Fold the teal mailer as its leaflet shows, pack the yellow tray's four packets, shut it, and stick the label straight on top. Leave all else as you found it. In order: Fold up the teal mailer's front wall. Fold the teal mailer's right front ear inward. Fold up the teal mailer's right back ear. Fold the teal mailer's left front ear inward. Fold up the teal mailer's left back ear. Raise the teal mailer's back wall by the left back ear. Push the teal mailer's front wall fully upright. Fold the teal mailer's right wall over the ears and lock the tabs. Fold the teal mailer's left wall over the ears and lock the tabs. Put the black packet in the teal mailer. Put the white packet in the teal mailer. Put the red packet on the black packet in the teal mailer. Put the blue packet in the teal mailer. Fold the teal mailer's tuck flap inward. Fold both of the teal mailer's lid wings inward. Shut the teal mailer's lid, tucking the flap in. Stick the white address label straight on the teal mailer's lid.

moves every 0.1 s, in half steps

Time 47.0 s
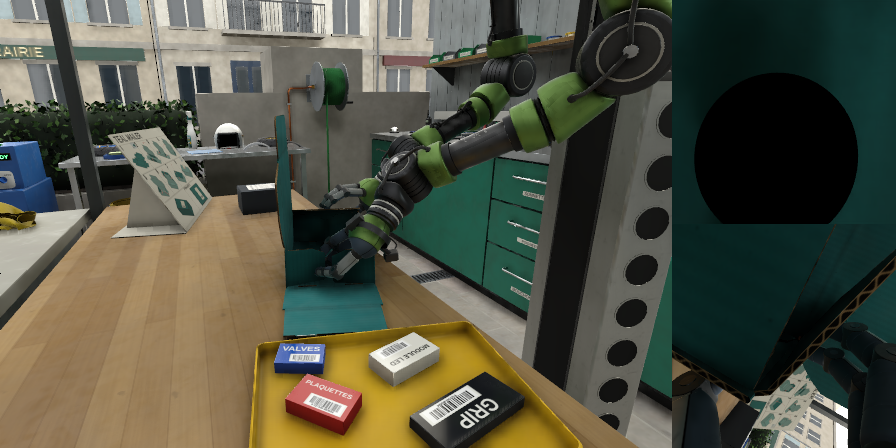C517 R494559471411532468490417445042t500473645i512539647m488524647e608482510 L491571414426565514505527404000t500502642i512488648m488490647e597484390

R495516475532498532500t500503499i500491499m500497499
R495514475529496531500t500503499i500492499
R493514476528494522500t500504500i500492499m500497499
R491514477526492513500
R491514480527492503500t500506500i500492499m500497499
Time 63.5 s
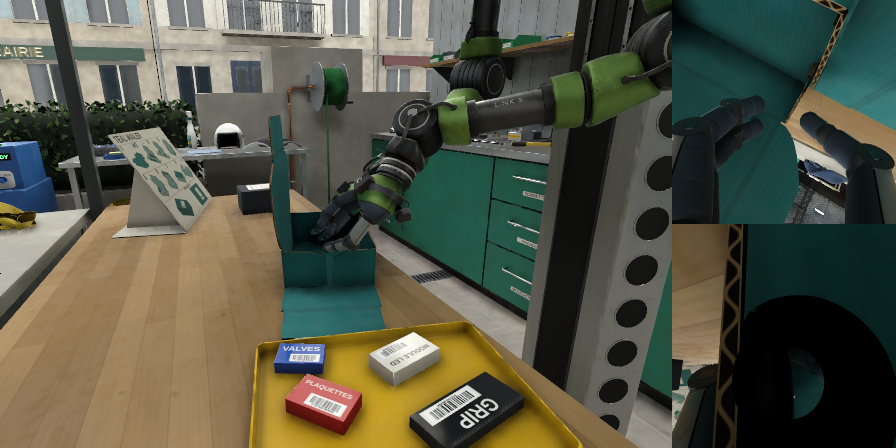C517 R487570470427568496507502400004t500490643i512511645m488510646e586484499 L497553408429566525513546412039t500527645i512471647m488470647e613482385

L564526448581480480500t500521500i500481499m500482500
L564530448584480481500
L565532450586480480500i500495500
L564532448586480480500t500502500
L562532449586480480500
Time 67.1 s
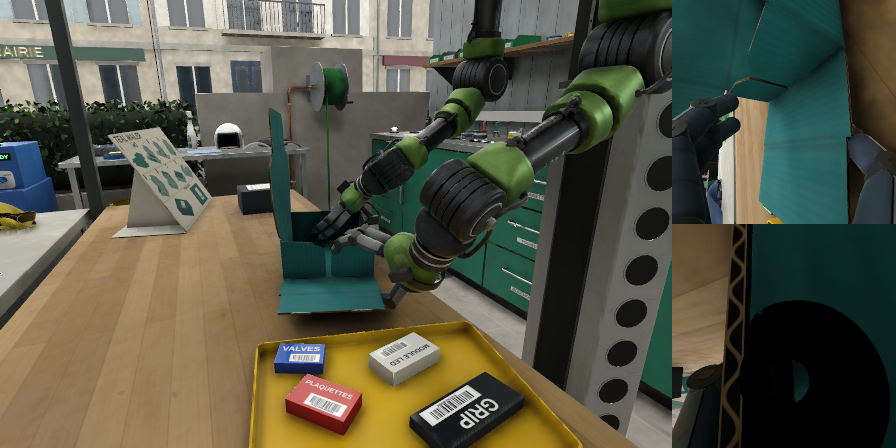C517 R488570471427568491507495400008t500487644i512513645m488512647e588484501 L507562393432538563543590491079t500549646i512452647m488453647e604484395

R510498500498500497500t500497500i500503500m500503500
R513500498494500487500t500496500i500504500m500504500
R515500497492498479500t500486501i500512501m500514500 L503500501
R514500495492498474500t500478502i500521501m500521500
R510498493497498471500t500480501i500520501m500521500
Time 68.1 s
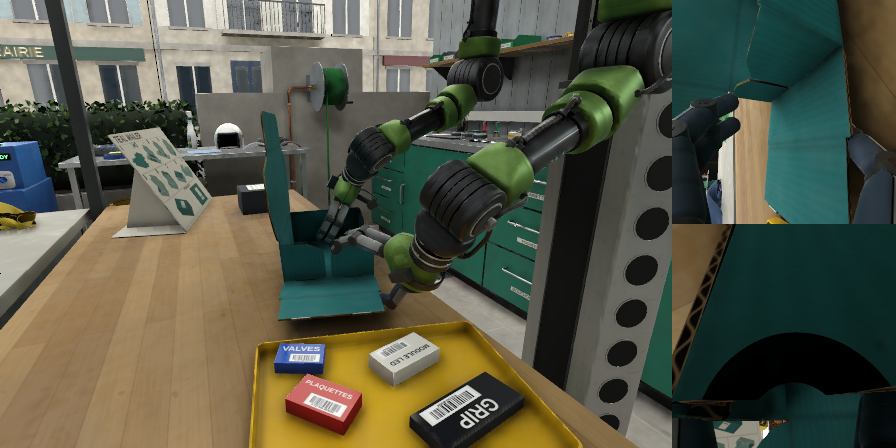C517 R491570469455589493507496400059t500461645i512537647m488538647e584484498 L507563393432538563543590491079t500549646i512452647m488453647e604484395

R500498490514500471500
R500500490512500472500
R500502490511500473500
R499502491512500475500
R499508491510500479500
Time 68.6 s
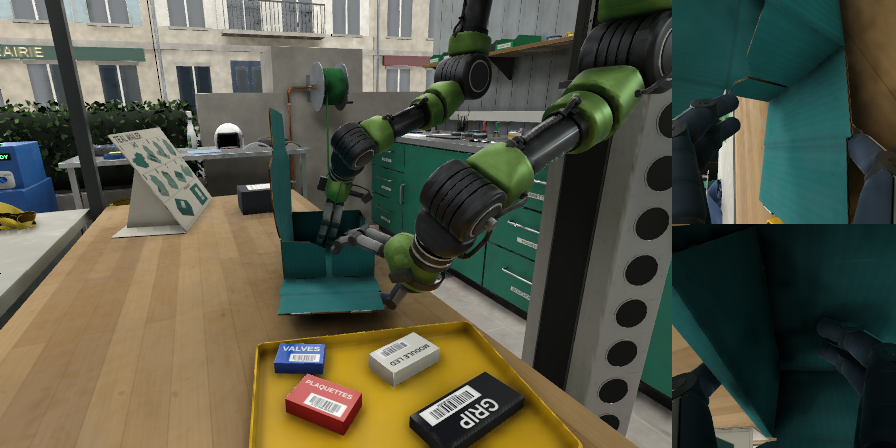C517 R491570467473596501507503400059t500461645i512537646m488538647e575483492 L507563393432538563543590491079t500549646i512452647m488453647e604484395

R500518493507500483500
R500524493505500487500
R501528494504500488500i500504501
R503526498i500506502
R504522502504502495500i500508503 Lt500498500
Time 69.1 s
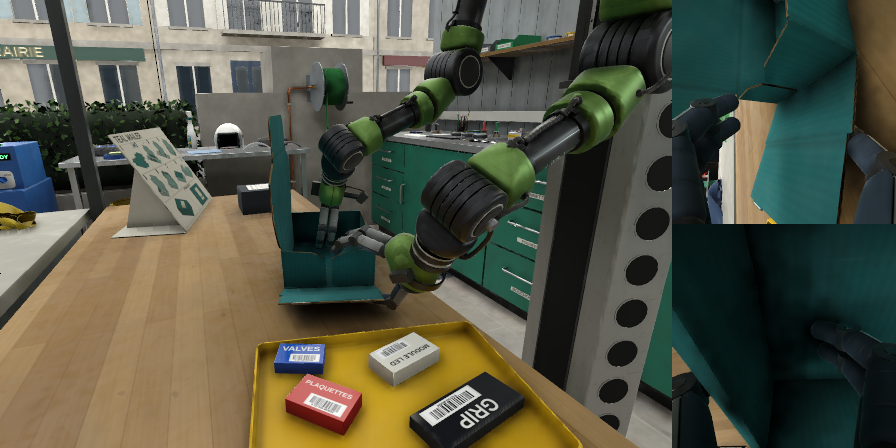C517 R490572465482598503507504400056t500461645i512531643m488538647e567481488 L507563393432538563543590492080t500550646i512452647m488453647e604484395

R505520504i500511504
Ri500513505
Ri500514505 Lt500497500
Ri500516505
Ri500518505 L501494502499496503500t500507500i500491500m500491500
Ri500519506 L503488505497492507500t500518500i500483500m500482500
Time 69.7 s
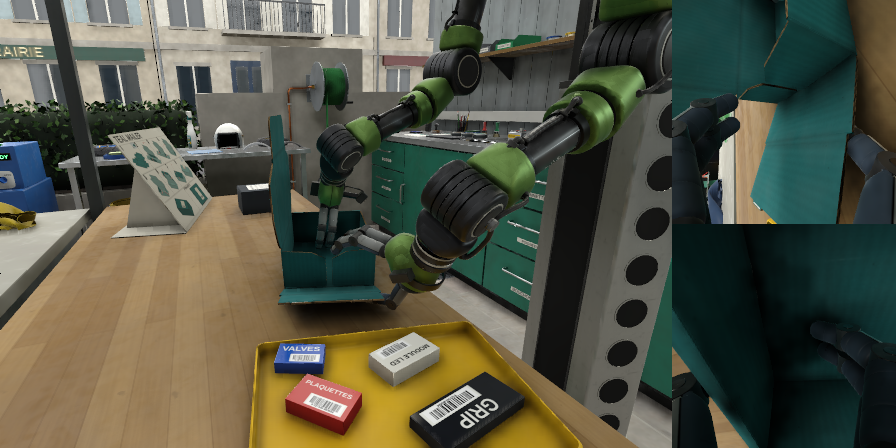C517 R490572465483598503507504400056t500461645i512531644m488538647e566481487 L507562393432538563542590492083t500551646i512450647m488451647e604484395

Ri500521506 L505482507495488511500t500528498i500476500m500476500
Ri500522505 L508478509495486513500t500524498i500483500
Ri500524504 L508478512495486511500t500522495i500491499m500491499
Ri500525504 L506478515496490505500t500522492
Ri500526504 L500476517497492502500t500519492
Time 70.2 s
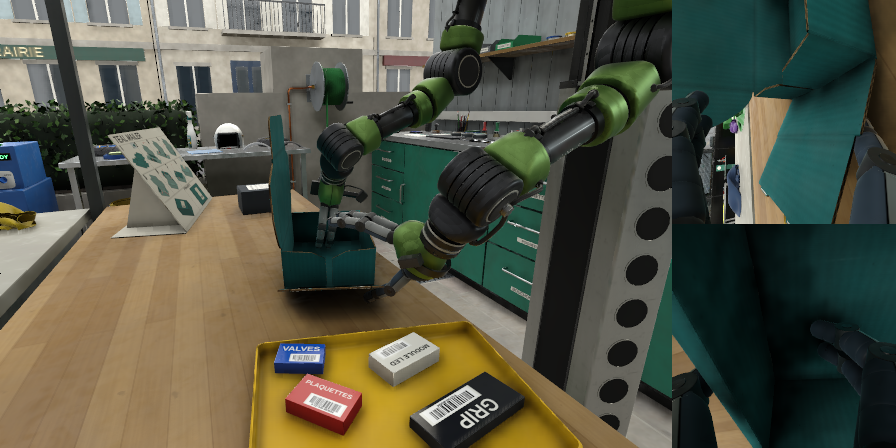C517 R490572465483598502507503400056t500461645i512531645m488538647e567481487 L508557394424534555536593492126t500572647i512427647m488427647e612482399

Ri500526503 L498474518497494499500t500515493
Ri500527503 L499474520499494498500
Ri500528502 L498472518500494500500t500504497
Ri500529502 L494470516502494503500t500499500
Ri500530502 L493472515503494508500t500495502
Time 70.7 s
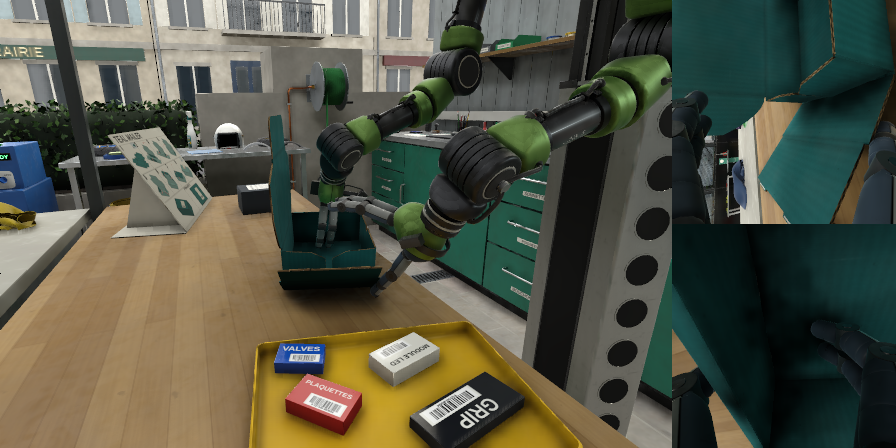C517 R490572465483599502507503400057t500461645i512532646m488538647e567481487 L507552398422535552535593492126t500588639i512426647m488426646e618481399

Ri500530502 L492474513504492509500t500493504
Ri500531501 L492476510505492511500t500491505
Ri500531501 L492476510507492510500t500490505
Ri500532501 L490478510511494509500t500490505
Ri500532501 L488482508517494507500t500491504
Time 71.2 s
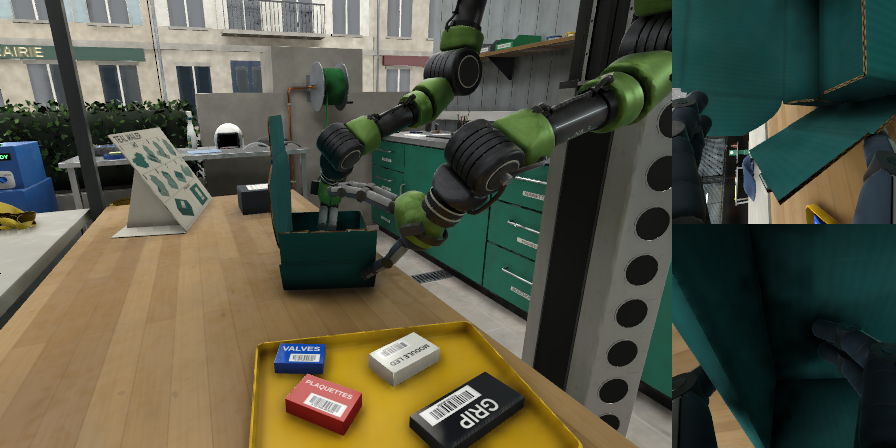C517 R490572465483598502507504400057t500461645i512533645m488538647e567481487 L506547400417527549530595497126t500580643i512426647m488426646e621480400

Ri500533500 L485484506523494506500t500491504
L482486505528494505500
Ri500534500 L481486504531494506500t500494502
Ri500534500 L483488504527496503500
Ri500534500
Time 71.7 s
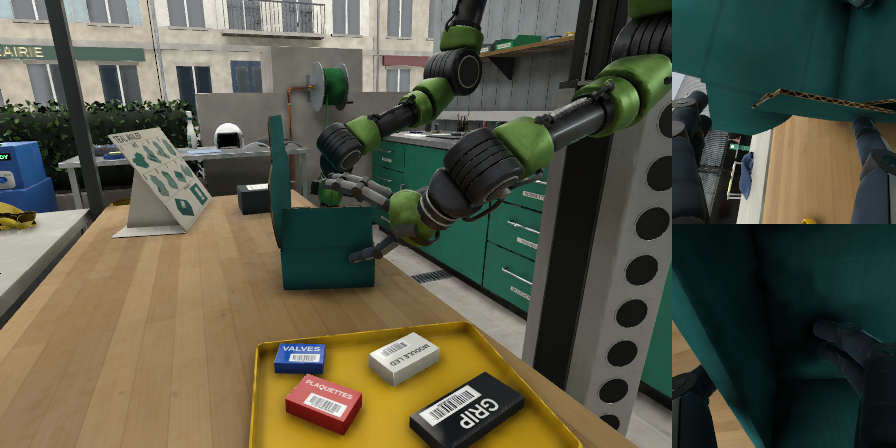C517 R490572465483598502507504400057t500461645i512534645m488538647e567481487 L503543401414516549526595515126t500572646i512426647m488426646e618481400

Ri500535500
L497500499t500499500
Ri500535499 Lt500501500
Ri500536499
L497504499t500497499i500504500m500505500
L493518500503500501500t500490499i500512500m500512500
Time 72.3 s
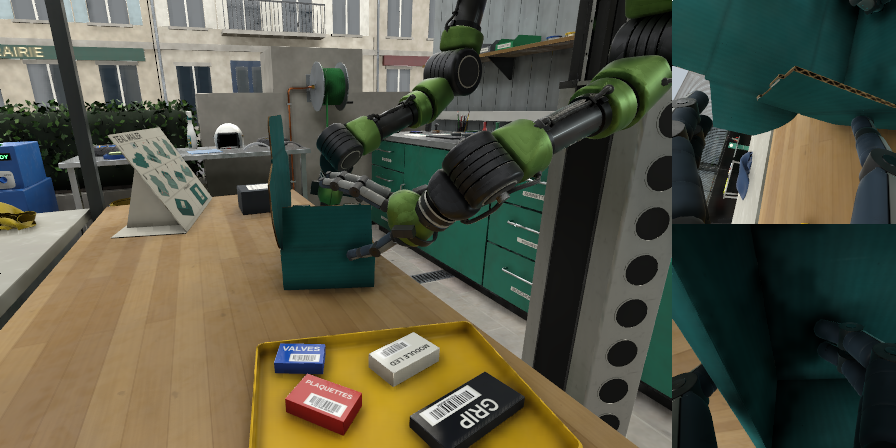C517 R490572466483598502507504400058t500461645i512534645m488538647e567481487 L502543401414514549526595518126t500572646i512428647m488428647e617481399

L487536499506498501500t500490499i500512500m500512500
L482548498508498502500t500489500i500511500m500511500
Ri500536499 L482552498506496501500t500489500i500511500m500511500
L482544505491496497500t500489500i500511500m500512500
L484534516475494493500t500489500i500511500m500511500
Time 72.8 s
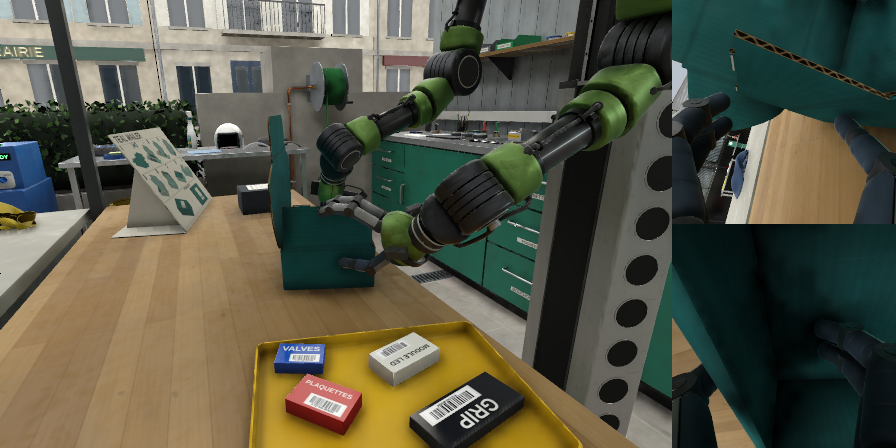C517 R490572466483598503507504400058t500461645i512534645m488538647e567481488 L500551401413512548525595520089t500554646i512447647m488447647e612482397

L484524523463492489500t500489500i500511500m500512500
L487520526457492491500t500489500i500511500m500512500
L489516527450492498500t500489500i500512500m500512500
L492512527446494506500t500488500i500512500m500512500
L494510531442498511500t500488500i500512500m500512500
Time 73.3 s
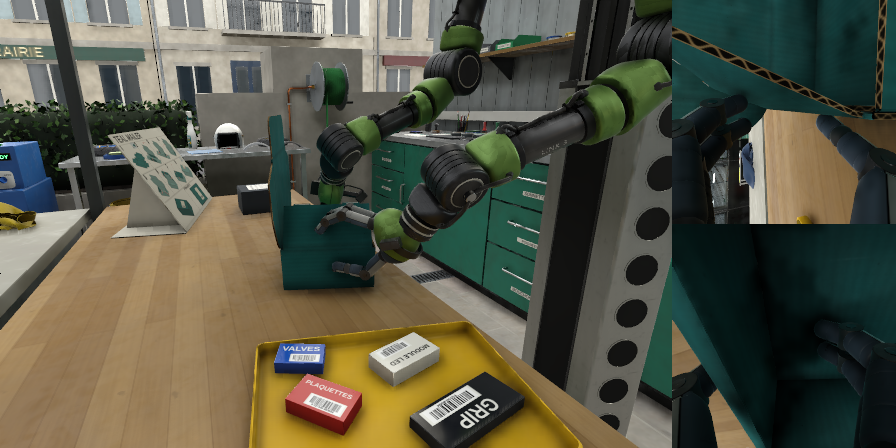C517 R490572466483598503507504400058t500461645i512534645m488538647e567481487 L498556405412530537529595492057t500537646i512461647m488465647e617482392

L496508532441500514500t500489500i500512500m500511500
Ri500536499 L494510531445500516500t500495500i500512500m500505500
L492510530451500517500t500494500i500512499m500504500
L491512528455500516500t500495498i500504498m500503499
L489512527458502517500t500494499i500504498m500504499
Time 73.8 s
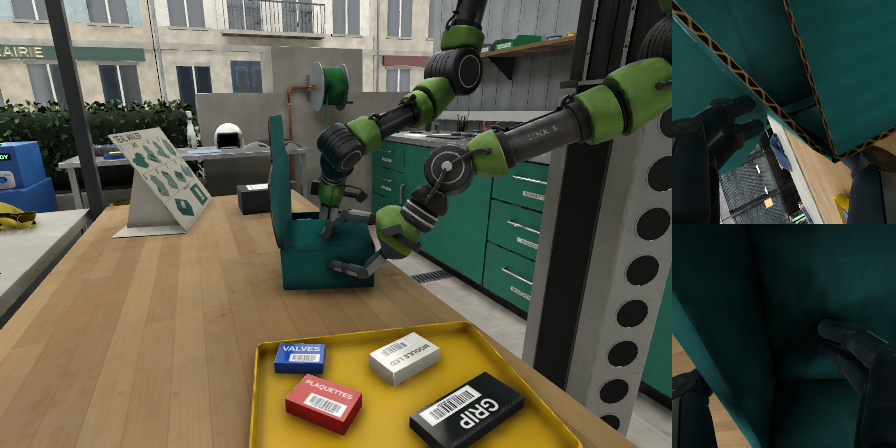C517 R490572465483598503507504400059t500461645i512538645m488538647e567481487 L498558409409534523521587456041t500529645i512467648m488475647e617481385

Ri500532500 L488514525460502520500
Ri500531500 L490512524464502525500i500504499m500503499
Ri500530500 L490514524468502527500t500496499i500505499
L488514525468502527500t500495499m500502499
Ri500529501 L485512525472504519500
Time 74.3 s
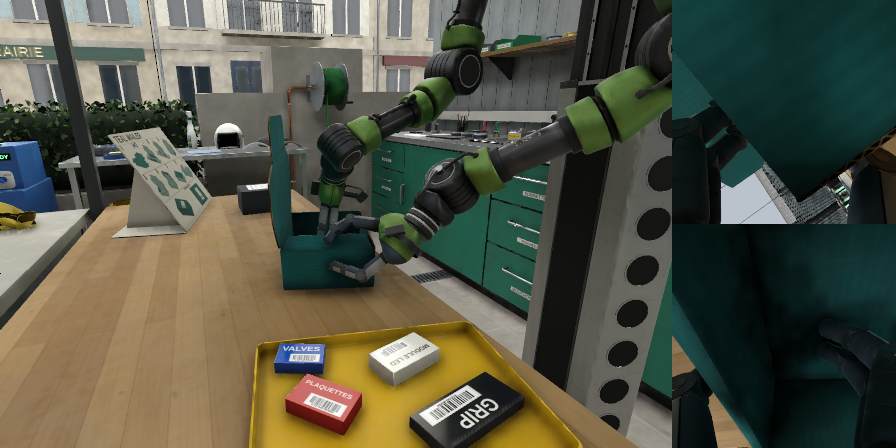C517 R490572465482598503507504400060t500461645i512538645m488538647e567481487 L498561410404525514510574434035t500525643i512468646m488479645e611482382

Ri500528501 L484512523472506509500t500495500i500506499m500503500
L483512521476508500500t500494500i500506499m500503500
Ri500527501 L482514520475508495500t500493499i500506499
L485516517477510492500t500492499i500506499m500503499
Ri500526501 L486518515478510489500t500491499
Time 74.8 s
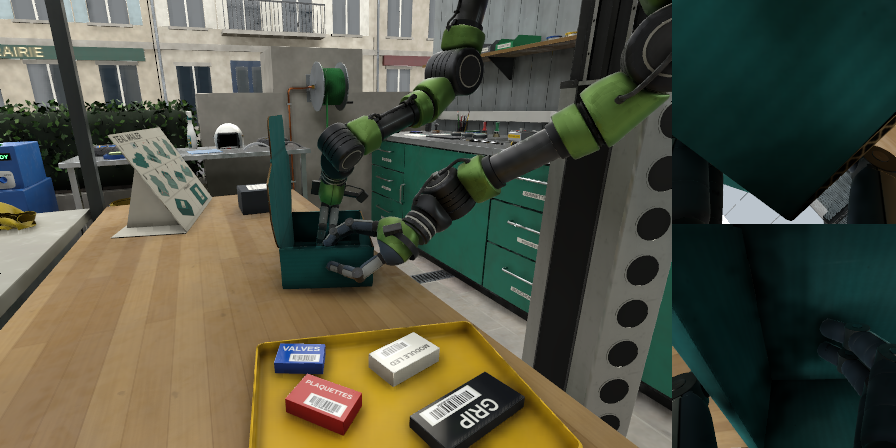C517 R491572465482598502507503400062t500460645i512541645m488538647e567481487 L497562411404526513506560420031t500524643i512470646m488482645e606483384

Ri500522501 L492520510476510487500i500507499m500503499
Rt500503500i500502502m500498500 L494522509477510484500t500491498i500508499
Rt500508499i500490501m500495499 L494522509474512479500t500491498i500508499m500504499
Rt500515498i500481501m500490499 L496520505470512474500t500492498
Rt500522496i500477500m500487498 L498520504467512470500t500495499i500503499m500503499
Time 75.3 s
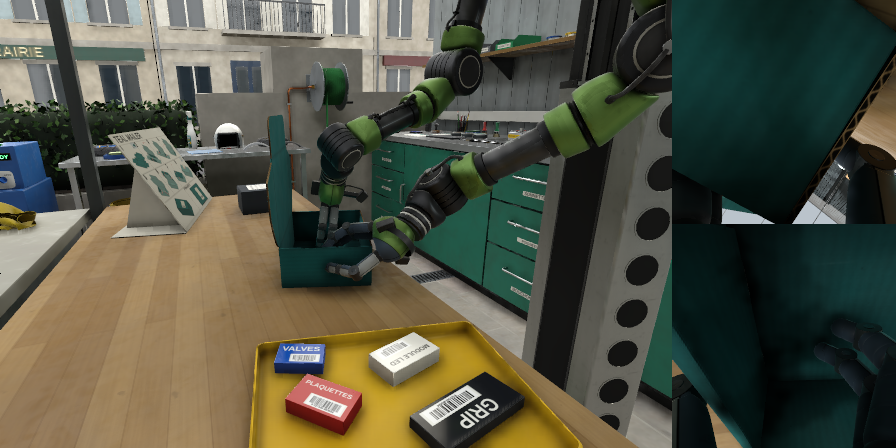C517 R490572465483598501506503400064t500459645i512548645m488533646e567481488 L497565412409539513506544411027t500521643i512474646m488481645e605483385

Rt500521496 L497520502466512468500t500497500i500500499m500502500
Rt500516498i500486501m500498500 L491520501463510465500t500499500i500498500m500502500
Rt500511499i500493502m500504501 L483520500461508461500t500499500i500498501m500501500
Rt500507500i500499503m500507501 L476518500460508460500t500499500
Rt500505500i500503503m500507501 L474518498461506461500t500495500i500503500m500505499
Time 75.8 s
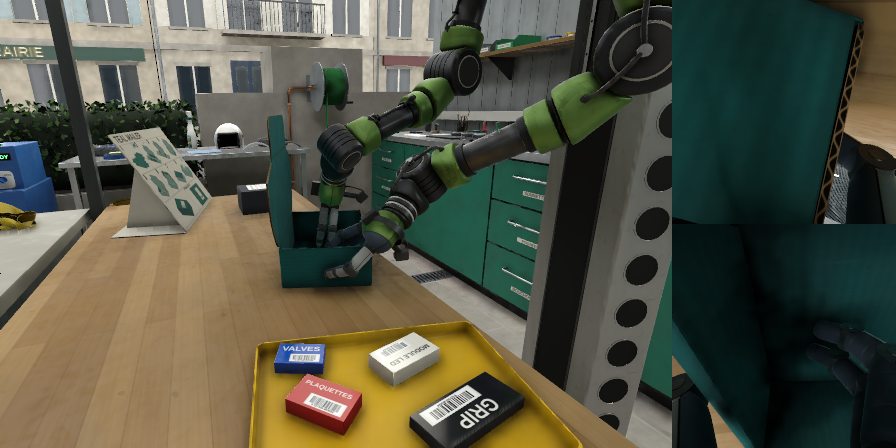C517 R490572465483598503506504400052t500461645i512533643m488529646e567481487 L495568412422562506506518402030t500523644i512472646m488479645e599484388

Rt500503500i500505503m500506501 L479512498473504472500i500505499m500506499
Rt500503500i500506503m500505500 Lt500495499
Rt500502500 Li500502500m500504500
Ri500507503m500503500 L496502498498500497500t500498500m500502500
Rt500502500 Lt500500501i500499501m500501501
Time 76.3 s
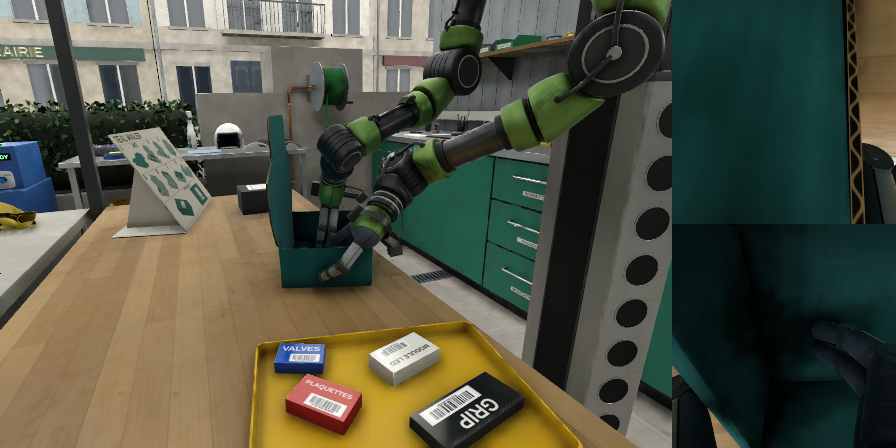C517 R490573465483598503506504400058t500459645i512532643m488536646e566481487 L493570412430571500506506400024t500520644i512476645m488481645e594484391

Lt500501501i500498501
Ri500508504 Li500498501m500500501
Lt500501500i500498500
Rt500502500i500509504
Lt500501500m500501500
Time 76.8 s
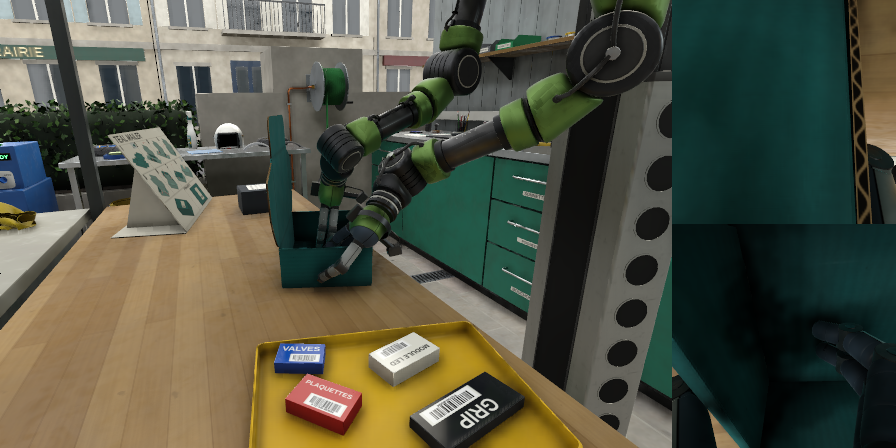C517 R490573465483598503506504400058t500459645i512532643m488536646e566481487 L493570412430572500506505400029t500522645i512473646m488480647e594484391

L497502502t500495498i500504499m500505498
L495504506500502500500t500487495i500510497m500512496
L493504507503504501500t500480492i500516496m500517494
L495500503510504500500t500487496i500508498m500510497
L494498499516502501500t500485495i500507499m500511497
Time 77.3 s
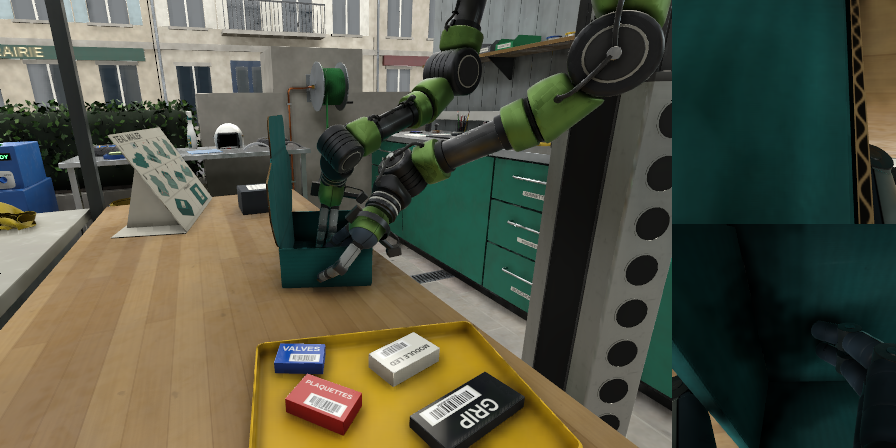C517 R490573465483598503507504400059t500458645i512532643m488536646e566481487 L493570412430572502504508400021t500520644i512479645m488484645e594484391

Rm500502500 L495498496518502502500t500483494i500508498m500512496
L495498496518500502500t500481493i500510497m500514495
L497498495520500501500m500515494
Rm500501500 L497496495523500501500t500481492i500513496m500518493
Rt500503500i500509504m500500501 L497496495523500501500m500519493
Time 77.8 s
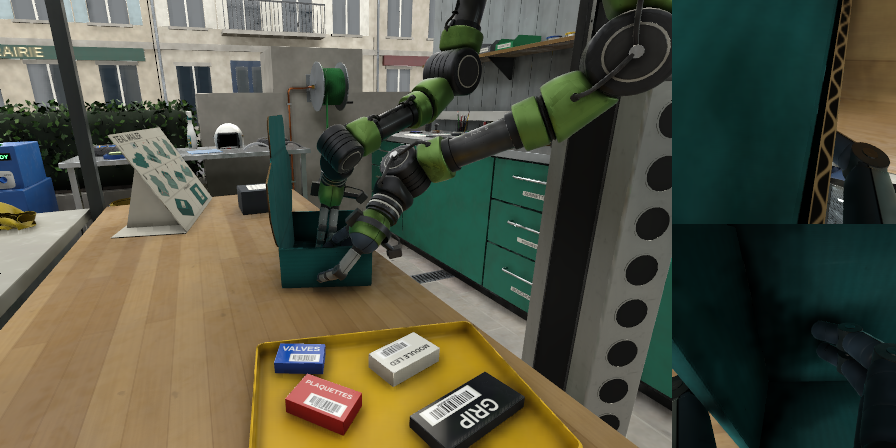C517 R490573465483598503506504400059t500458645i512532643m488537646e566481487 L493570411430571512504521402017t500516643i512481645m488482646e598484389

Rt500504500i500508504m500499500 L495498496506500501500t500483493i500512496
L493498500478498500500
L491498504460498501500t500483493i500509496m500520492
L491500504456496504500
Rt500503500i500509504 L492500503467496508500
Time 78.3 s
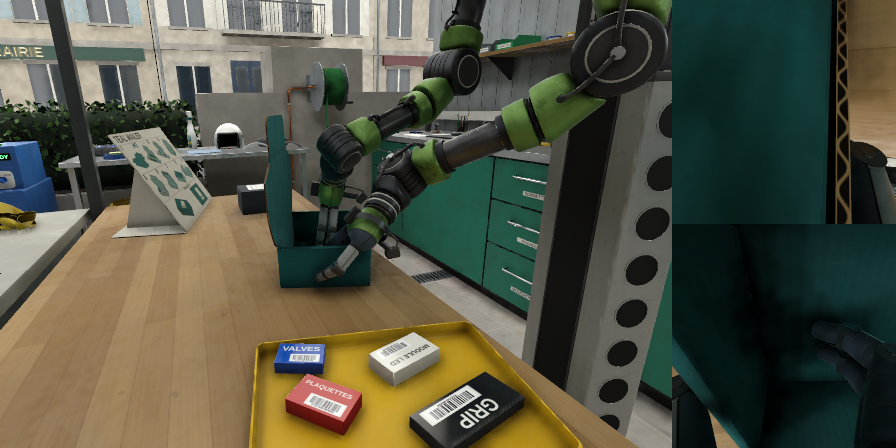C517 R490573465483598503506504400059t500459645i512532643m488537646e566481487 L492570411429571500505505400013t500515643i512484644m488486645e594484391

Rm500501500 L494500502480498514500
L497500499490500514500i500509498m500516494
L497500499495500511500
hold
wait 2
L497500499501500504500
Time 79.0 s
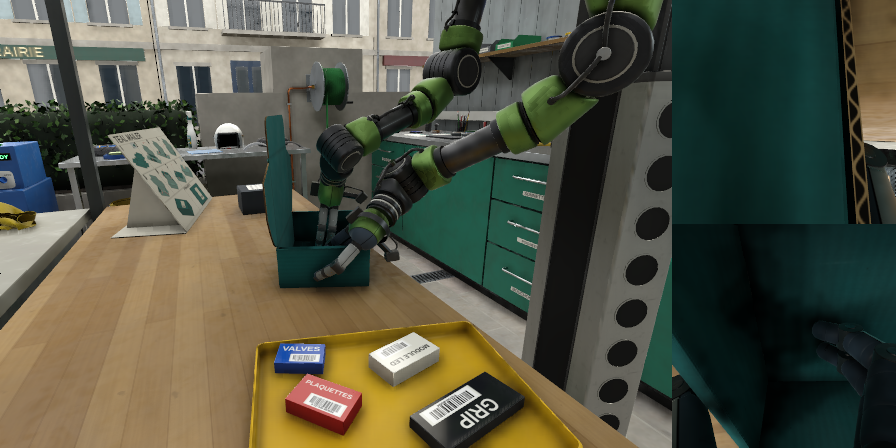C517 R490573465483598503506504400059t500459645i512532643m488537646e566481487 L491570411426567496505499400013t500515643i512484644m488486645e592484393

L498498501507502500500
L501494504515504494500
L502492503523504491500
L502492503526504492500
R507518503504498502500 L502490503527504496500
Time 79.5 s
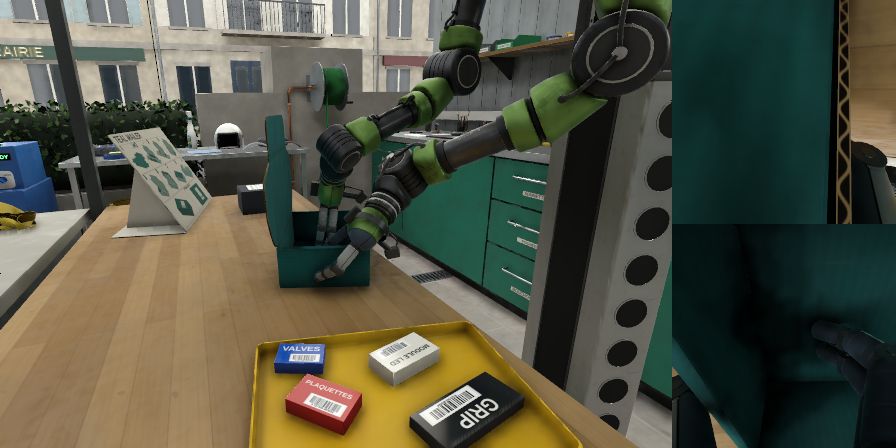C517 R490573465483598503506504400059t500458645i512532643m488537646e566481487 L492570411430571505503510401012t500516644i512486644m488487645e595484390

Rm500499500 L501492502526502499500
Rt500504500i500508504 L500492500526502502500
L500494500521500502500t500481491i500504498
L500494500516500501500m500515493
L499496503506500501500t500483492m500516493
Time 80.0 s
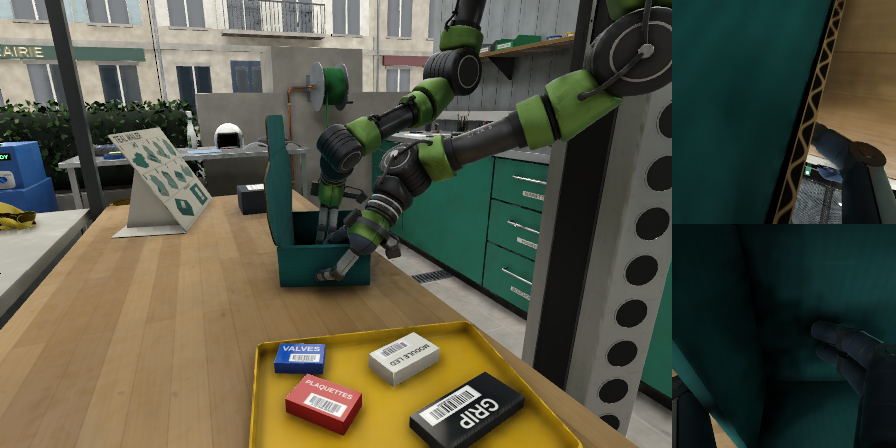C517 R490573465483598502507504400059t500458645i512531643m488537646e567481487 L492569410430570516502525403009t500514643i512488643m488487646e600484389

L495500503486500500500i500502499
L491502504464498501500
L487502506455498502500t500482492i500504499m500518492
L487500506457498505500
L489500505472498512500
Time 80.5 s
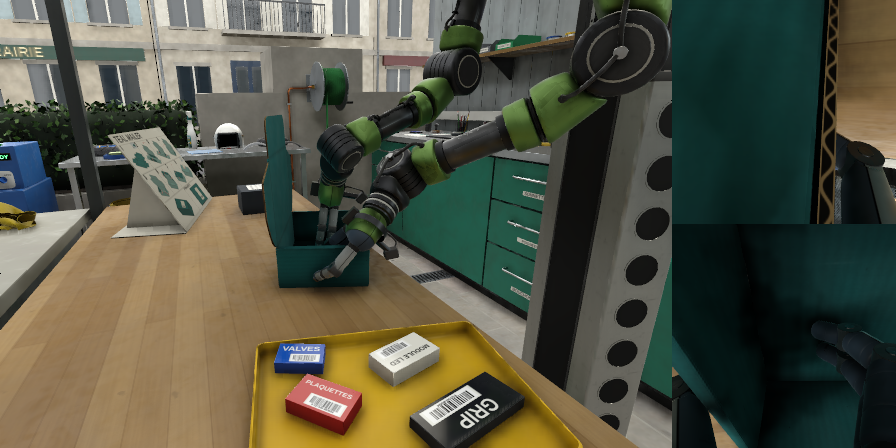C517 R490573465482598503506504400059t500458645i512532643m488537646e566481487 L491570410430571502503505400007t500513643i512488643m488488645e594484391

L492502503484498516500
Ri500509503
L497500502497500509500
hold
hold
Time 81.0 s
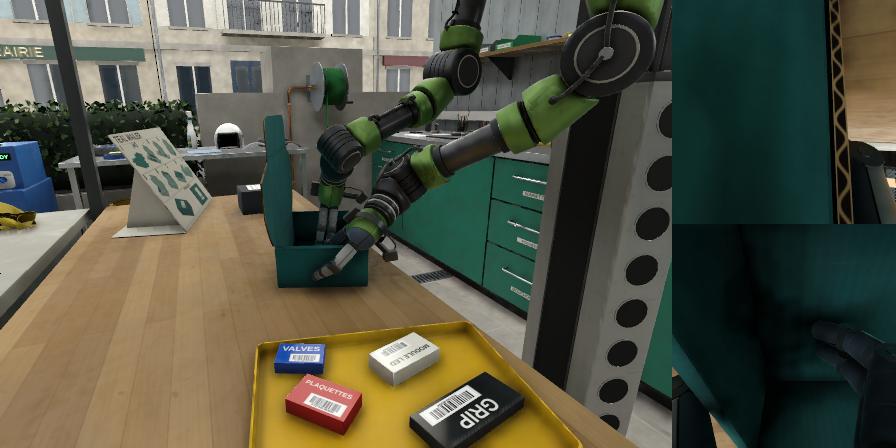C517 R490573465482598503506504400059t500458645i512532643m488537646e566481487 L491570410427568498502499400007t500513643i512488643m488489645e592484392

Ri500508504
Li500506498m500515494
L497500502503498505500
L498498504510500500500
L501496504517500496500
L502494506520502494500
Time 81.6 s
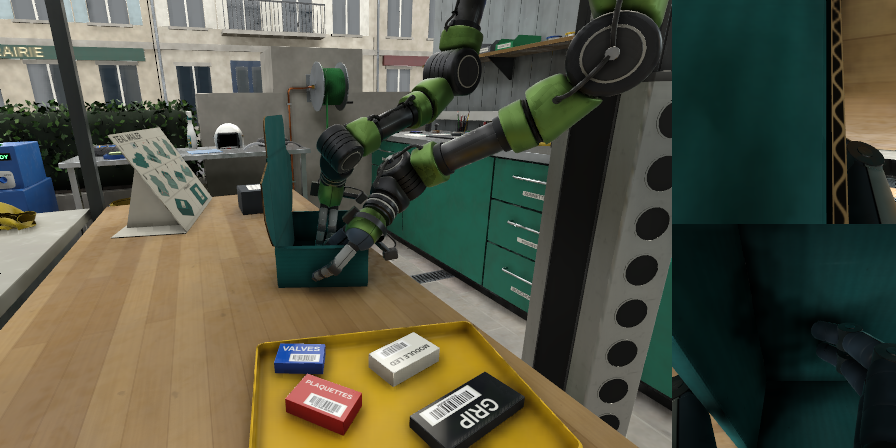C517 R490573465482598503506504400059t500458645i512532643m488537646e566481487 L491570410429570502502505400007t500513643i512488643m488489645e593484392

L502494506519502496500
L502494506518502497500
L502494506513502501500i500502499
L502494506506500501500
L500494507498500501500i500501500
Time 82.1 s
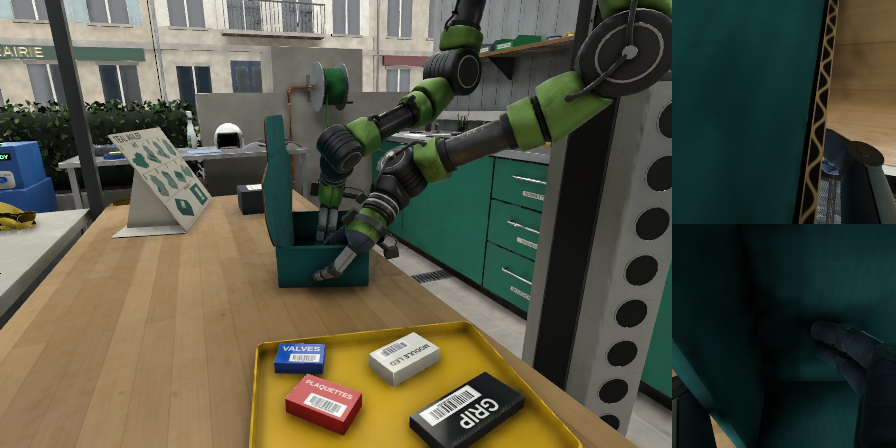C517 R490573465482598503506504400059t500458645i512531643m488536646e567481487 L491570410430571508502513401006t500513643i512490643m488490645e596484390

L500496507494500502500m500515493
L499496506494500502500
L499496506496500501500t500482491
hold
hold
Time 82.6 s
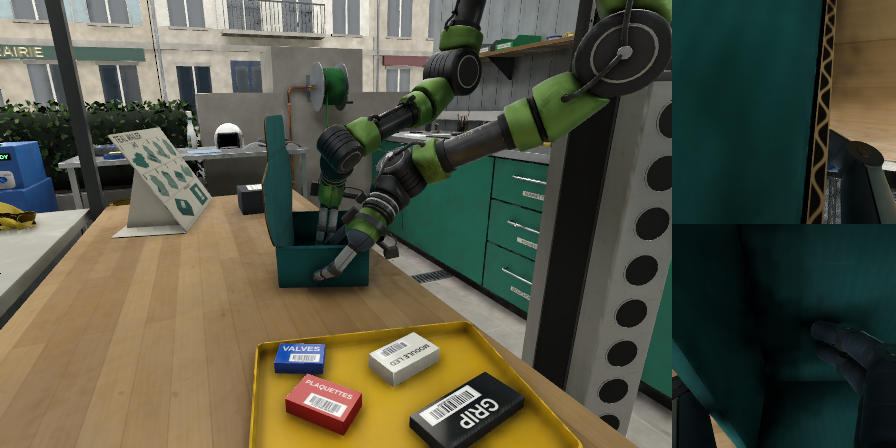C517 R490573465482598503506504400059t500458645i512531643m488536646e567481487 L491570410430572506502510401005t500513643i512490643m488490645e595484390

hold
L500496507498500501500
L500498507494500502500
L501498509491500501500
L501500509490500500500
L503500508491500501500
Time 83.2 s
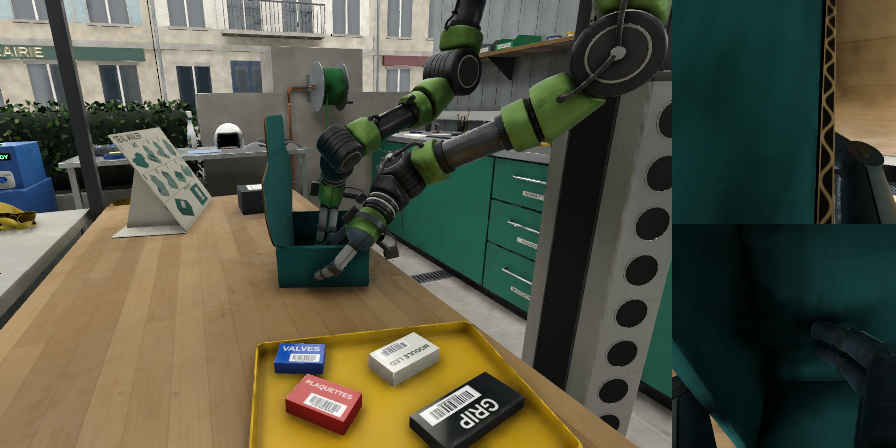C517 R490573465482598503506504400059t500458645i512531643m488536646e567481487 L491570410430572502502505400005t500513643i512490643m488491645e594484391

L503500508490500502500
L503500508489500505500
L503502508488500508500
L503502508491500511500m500513494
L503502508493500515500
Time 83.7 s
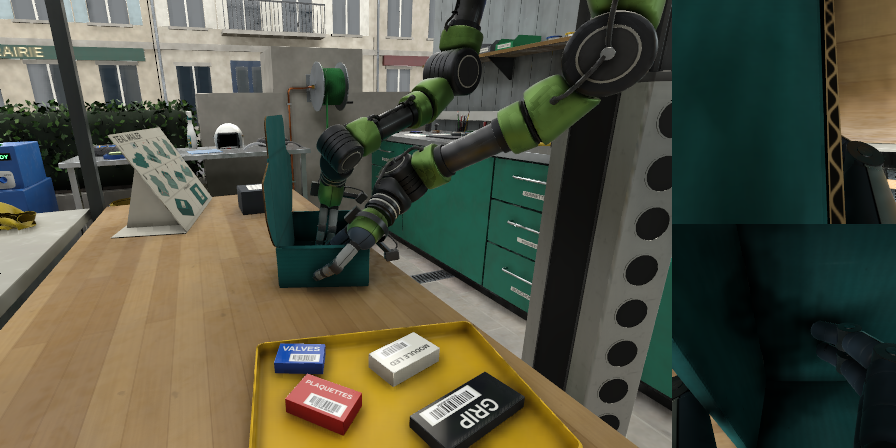C517 R490573465482598503507504400059t500458645i512531643m488536646e567481487 L491570410427569498502498400005t500513643i512490643m488491645e593484392

L503504508495500513500
hold
hold
Li500506497
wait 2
L502502503505498504500i500505498
L502500499510498498500
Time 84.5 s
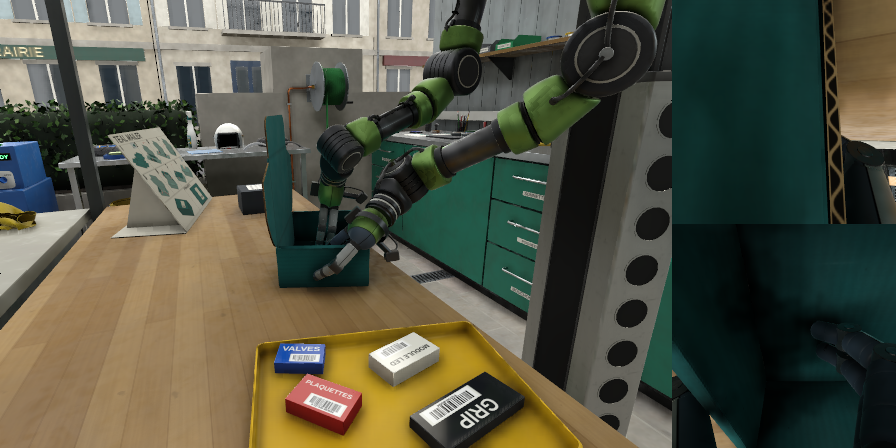C517 R490573465482598503507504400059t500458645i512531643m488536646e567481487 L491570410428569498501499400005t500513643i512490643m488491645e593484392

L501498497514498495500
L499498496514500495500
L501496497513500498500t500483492
L501496497510500500500m500514494
L502498499501500502500t500483492i500506498m500516493
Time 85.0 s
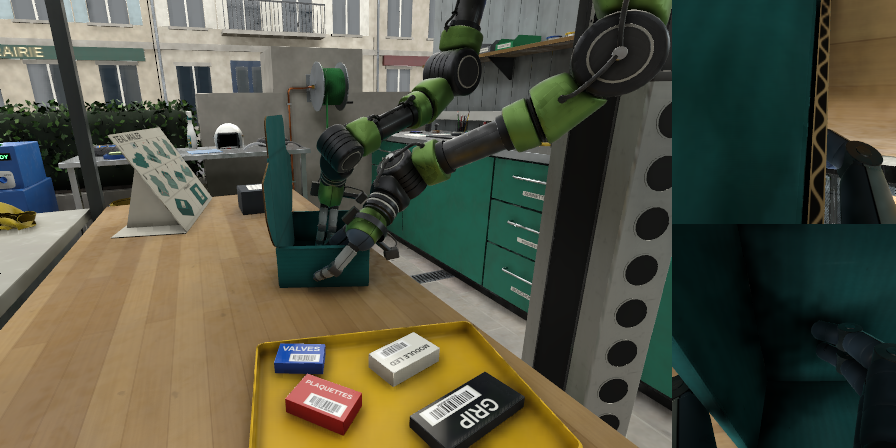C517 R490573465482598503507504400059t500458645i512532643m488536646e567481487 L491570410430571504502507400004t500511643i512490643m488490645e595484391

L501498502492500503500
L501500502488500504500
L501502502486498507500
L501502502488498511500
L501504502487500514500
